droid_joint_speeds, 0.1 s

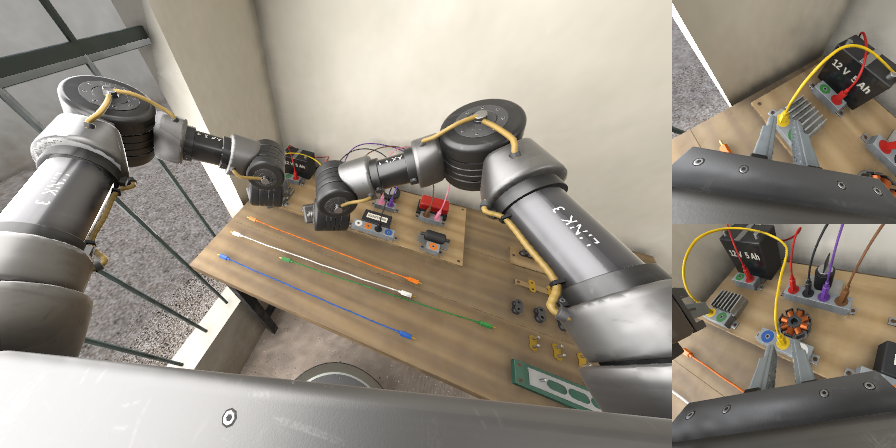R joints 95 -8 -115 93 -57 -43 -10, 588 92 73, 70 22 -68, 31 -95 0, 21. L joints 98 21 -123 101 -72 -45 17, 645 266 72, 68 30 -67, 40 -92 -1, 21. Torso joints 738. Base. Camera 127 7 578, 62 5 -78, 8 -100 0

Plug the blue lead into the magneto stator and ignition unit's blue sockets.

[0.45, 0.28, 0.29, 0.83, -0.63, 0.46, 0.47, 0.81, 0.62, -0.13, -0.30, 0.56, -0.01, 0.51, -0.04, 0.81, -0.002, 0.000, 0.000, 0.00]
